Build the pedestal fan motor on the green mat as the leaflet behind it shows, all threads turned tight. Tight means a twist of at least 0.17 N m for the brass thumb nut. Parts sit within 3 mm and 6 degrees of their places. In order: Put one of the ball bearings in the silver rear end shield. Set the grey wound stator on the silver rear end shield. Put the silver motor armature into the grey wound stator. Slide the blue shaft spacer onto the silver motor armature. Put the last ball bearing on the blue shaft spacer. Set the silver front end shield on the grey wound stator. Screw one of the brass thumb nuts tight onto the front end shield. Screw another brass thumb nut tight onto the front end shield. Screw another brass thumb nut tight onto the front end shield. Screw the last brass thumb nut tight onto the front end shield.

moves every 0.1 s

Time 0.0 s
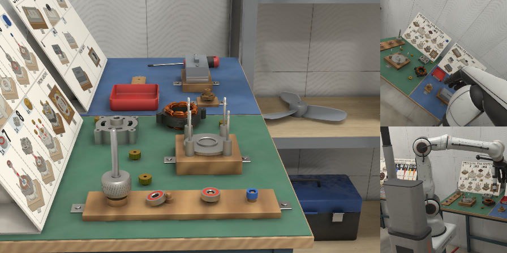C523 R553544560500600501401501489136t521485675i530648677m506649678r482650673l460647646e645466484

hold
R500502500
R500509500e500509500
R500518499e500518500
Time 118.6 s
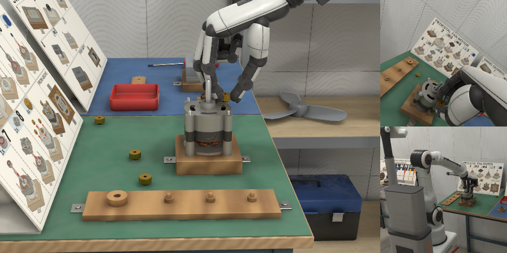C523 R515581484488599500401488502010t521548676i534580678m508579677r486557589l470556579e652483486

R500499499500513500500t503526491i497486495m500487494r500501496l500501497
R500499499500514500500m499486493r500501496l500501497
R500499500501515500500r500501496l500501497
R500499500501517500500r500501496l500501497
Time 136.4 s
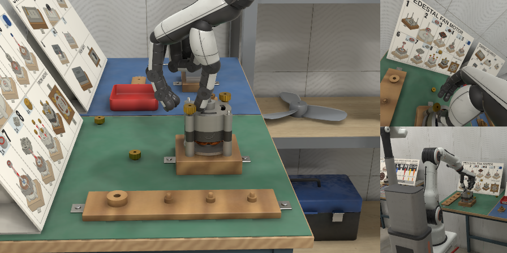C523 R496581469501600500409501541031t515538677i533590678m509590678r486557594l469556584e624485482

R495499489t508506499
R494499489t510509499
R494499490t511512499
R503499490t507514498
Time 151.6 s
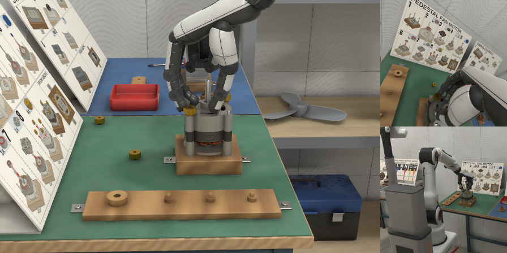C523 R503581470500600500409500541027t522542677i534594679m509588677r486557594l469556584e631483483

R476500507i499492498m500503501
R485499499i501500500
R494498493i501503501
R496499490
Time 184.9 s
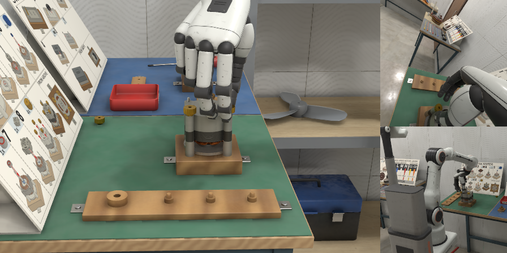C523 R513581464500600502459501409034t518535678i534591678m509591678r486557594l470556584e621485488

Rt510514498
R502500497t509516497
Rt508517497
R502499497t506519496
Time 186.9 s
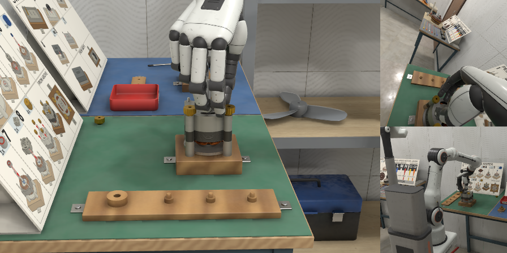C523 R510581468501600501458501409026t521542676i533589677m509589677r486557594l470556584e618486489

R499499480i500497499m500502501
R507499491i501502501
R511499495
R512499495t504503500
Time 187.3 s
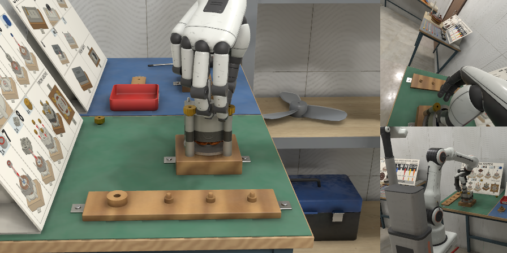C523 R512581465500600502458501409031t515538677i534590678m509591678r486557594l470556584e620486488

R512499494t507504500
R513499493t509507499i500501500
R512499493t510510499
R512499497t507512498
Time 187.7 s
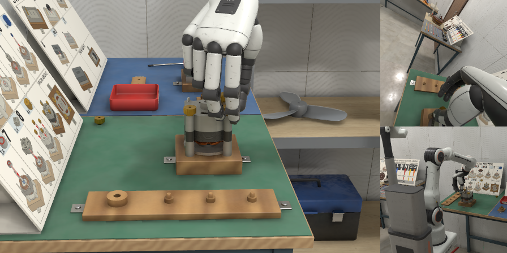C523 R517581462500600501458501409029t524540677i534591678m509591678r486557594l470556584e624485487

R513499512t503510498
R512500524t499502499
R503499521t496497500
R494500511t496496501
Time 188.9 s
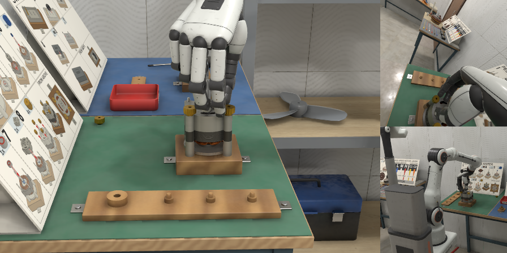C523 R510581469501600501458501409026t522542677i533589678m509589677r486557594l470556584e618486489

R499499479i499497499
R507499490i500502500
R511499495i501503501
R512499495
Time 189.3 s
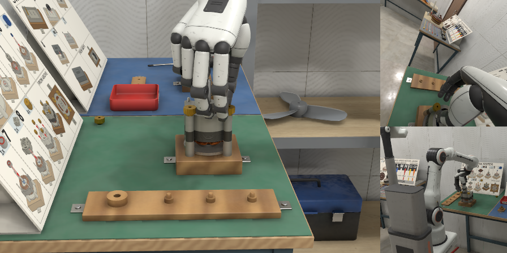C523 R512581465500600502458501409031t516538677i534590678m509591678r486557594l470556584e620486488

R512499494t506505499
R512500493t508508499
R512500493t509511498
R512499497t508513498
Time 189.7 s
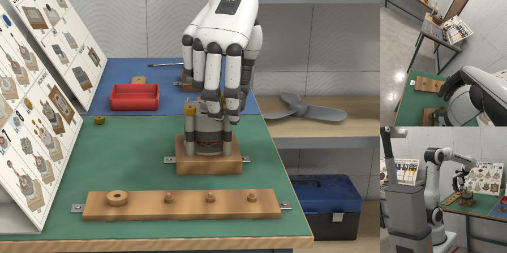C523 R517581462500600501458501409029t523540677i534591678m509591678r486557594l470556584e624485487

R512498512t504511498
R512499525t500503500
R504499521t497497501
R495500510t496495501
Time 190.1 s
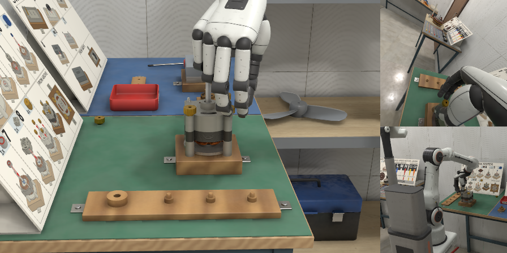C523 R520580468500600500458500409027t524545676i534591678m509597680r486557594l470556584e627484488

R490501508m500493498
R489501508m500491498
R489500508m500490497
R490500507m499491497
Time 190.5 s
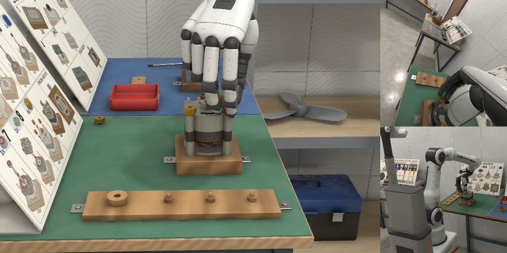C523 R515581471501600500459501409029t522542677i535595679m509590678r486557594l470556584e622485489

R489500508m499494498
R488500504i498493499m499500500
R488500489i497490498m500503501
R492500476i498490498m501504501
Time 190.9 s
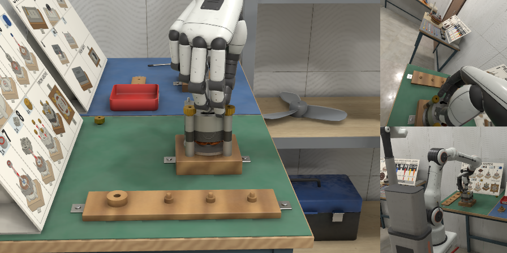C523 R510581468501600501458501409025t522542677i533589678m508589677r486557594l470556584e618486489

R500499480i499497499
R507499491i501502500
R511499495
R511499494
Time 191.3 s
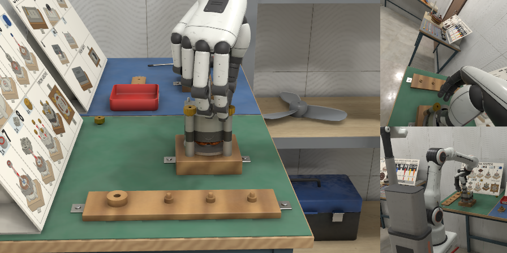C523 R512581465500600502458501409031t516538677i534590678m509590678r486557594l470556584e620486488

Rt506504499
Rt508507499
Rt510510499
Rt510511498
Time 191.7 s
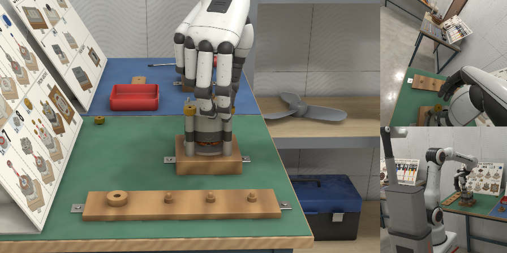C523 R513581464500600502459501409033t516536677i534590678m509590678r486557594l470556584e621485488

Rt511512498
Rt511513498
Rt511514498
Rt511516497
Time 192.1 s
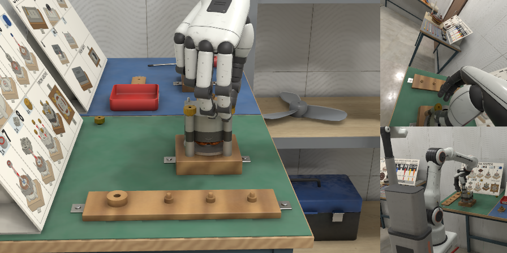C523 R513581465500600502459501409033t520536677i534590678m509590678r486557594l470556584e621485488

R505499495t510517497
R509499493t509518496
R511499492t508519496
R511499492t505520496
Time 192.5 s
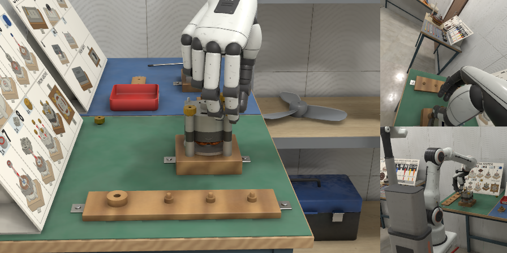C523 R516581462500600501458501409019t530550675i534590678m509590678r486557594l470556584e623485487

R511499504t499512497
R514500521t494495501
R509499525t493488502
R499499515t494488503
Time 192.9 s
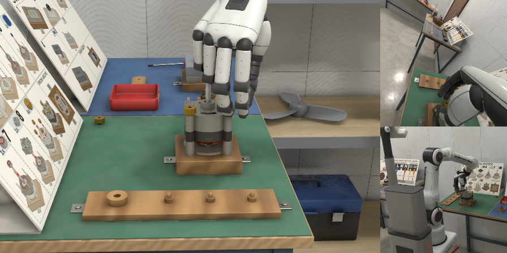C523 R520580468500600500458500409025t524547675i534590678m510597679r486557594l470556584e627484488

R491500508t497493502
R488501508m499492498
R489500508m499491497
R490500508m499490497
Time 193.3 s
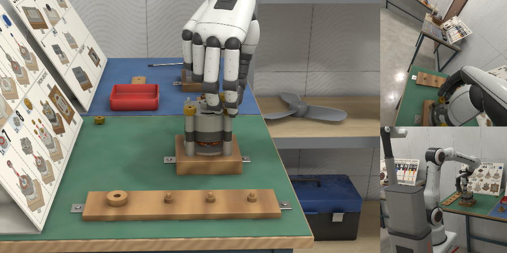C523 R516581470501600500459501409029t522542677i535594678m509592678r486557594l470556584e623485489

R490499508m499492498
R488500508i498495499
R487500498i497492499m500501501
R489500481i497489498m500504501
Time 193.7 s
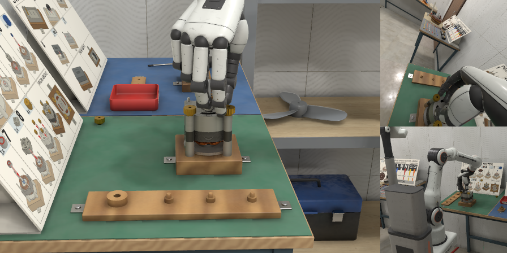C523 R511581470501600501458501409026t522542677i534592678m508587677r486557594l470556584e618486490

R495499476i498492498
R504499485i500499500
R509499494i501502500
R511499495i501503501
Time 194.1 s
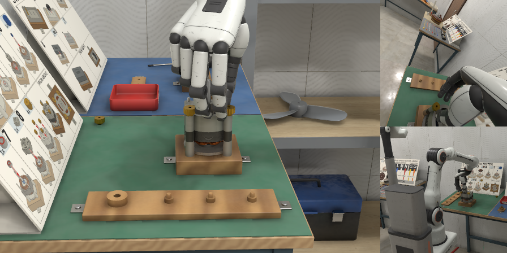C523 R512581465500600502458501409029t517539677i533589678m508590678r486557594l470556584e619486488

R509499495t505504499
hold
R504500497t509507499
Rt511509499
Ri500499500
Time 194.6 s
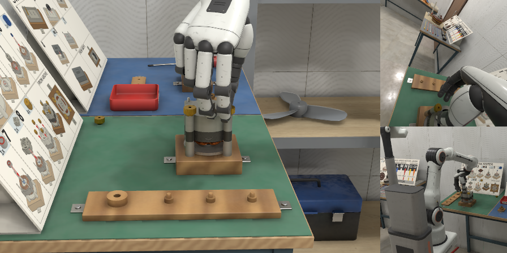C523 R513581464500600502459501409032t515537677i534591678m508590678r486557594l470556584e621485488

R505499502t508509499i500498500m500499500
R509499509t507512498i500496499m500497499r500500497l500500498
R508499509499506500500t506514497i499495498m500496498r500500496l501500496
R504499504500514500500t502502500i500501500m501500500r500500501l500500501
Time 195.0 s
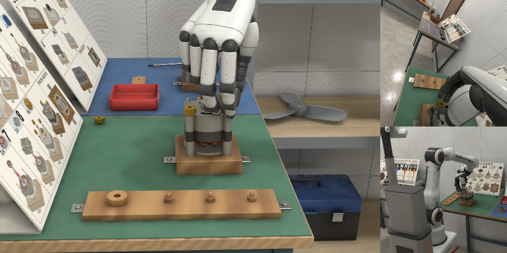C523 R515581467500600501453501412018t521547675i533586677m508587676r486557591l470556582e623485488

R502499502498515501500t501498501
R502500501495511503500
R502501503494508504500t500498501m500501501
R502501502494506505500t500499500
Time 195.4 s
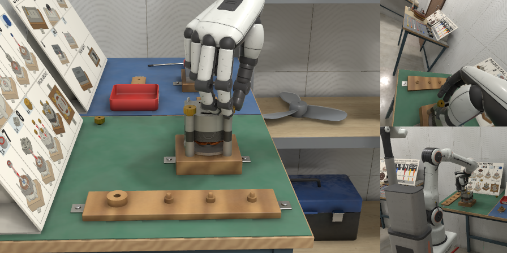C523 R515581467496600494440493421025t522543677i534589678m509589678r486557594l470556585e630484488

R502500502496504504500
hold
hold
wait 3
R501499499
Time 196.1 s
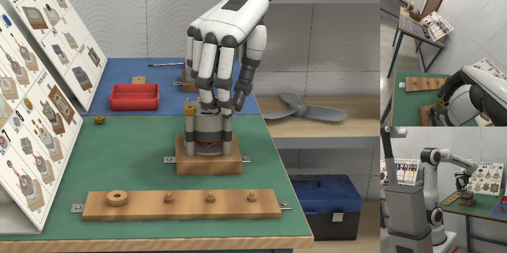C523 R515581468493599492438489422025t522543677i534589678m509590678r486557594l470556585e632483488

R501499499499500500500
hold
hold
Rt500503500i500497500m500496500
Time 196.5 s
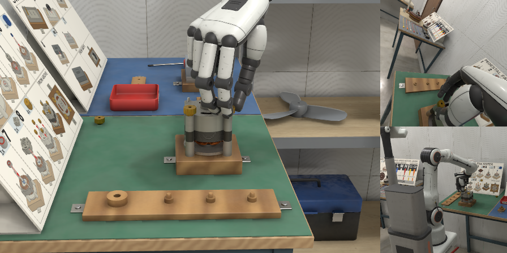C523 R516581467493599491438489422025t522543677i534589678m509590678r486557594l470556585e632483488

Rt500505500i500495500m500494500
Ri500495500m500494500
Rt500504500i500495500m500494500
Rt500499500i500495500m500494500
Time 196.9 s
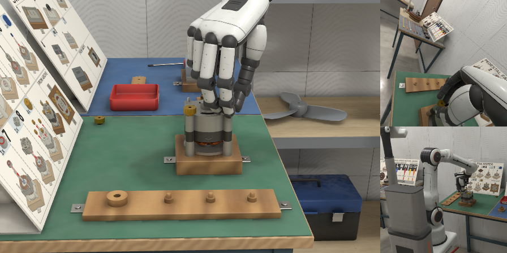C523 R516581467493599491438489422015t522547677i534584678m509583679r486557594l470556585e632483488

Ri500495500m500499499
Ri500495500
hold
Rt501512497i499495498m499492498r500500498l500500498
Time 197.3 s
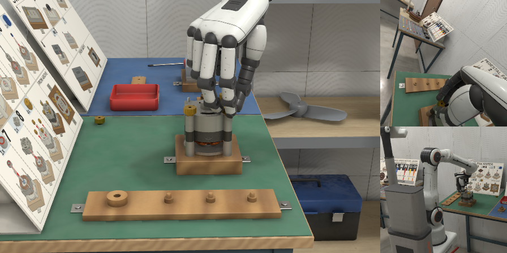C523 R515581467493599491438489422014t522545677i534579679m509583678r486557594l470556585e632483488

Rt501519495i498493497m499489497r500500496l501500496
R501500500500502500500t501516496r500500496
R501499500500508501500t502518495i498492497m500490496r500500496l501501496
R501500500500514501500t502520493i498491496m499489494r500500496l501501496
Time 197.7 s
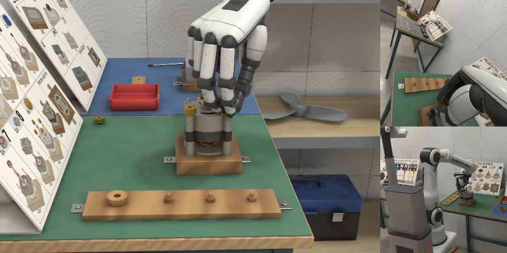C523 R516581467492599492434489426010t521548677i533578678m509581679r486557590l470556581e634483487

R501500500500516500500r500500496
R500499501500516500500t503522493m499488494r500501496l500501497
R500499501501517501500t504520494i498492497r500501496l500501497
R501499501501517501500r499501496l500501497
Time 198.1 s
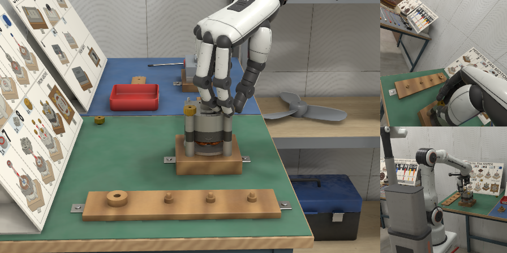C523 R516581467491599494418489444010t520548676i534578677m509581678r486558585l470558576e642482486

R501499500501517501500r499501496l500501497
R500500501500516500500t504521493m499487494
R501500501500516500500t505524492i498490496m499485493r500502498l500501498
R501500501501516501500t505523493i498491497r500502498
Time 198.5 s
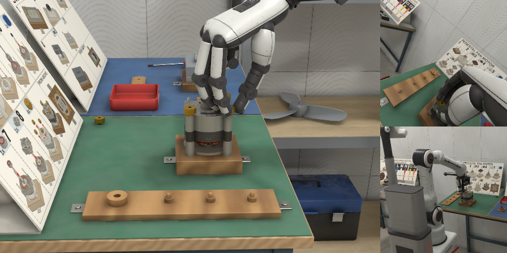C523 R516581467490599496407489466010t519549676i534578677m509582678r486559581l469559573e648482486

R500499501501515501500t506525491i497490496m499484492
R500500501500514500500t506528490i497489495m499482491r499502499
R500500501500513500500t507528490
R500499501500513500500i497489496
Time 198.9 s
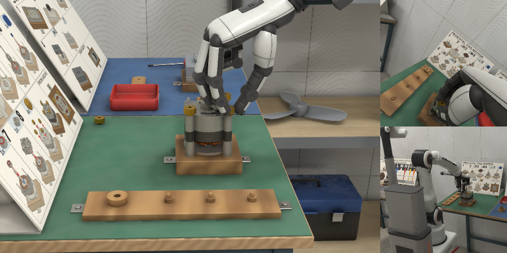C523 R516581466488599499402488486009t519549676i534577677m509582679r485561579l469559572e651483487

R500499502500513500500i497490496
R501500502501514500500
R501500502501515500500
R500499502500512500500
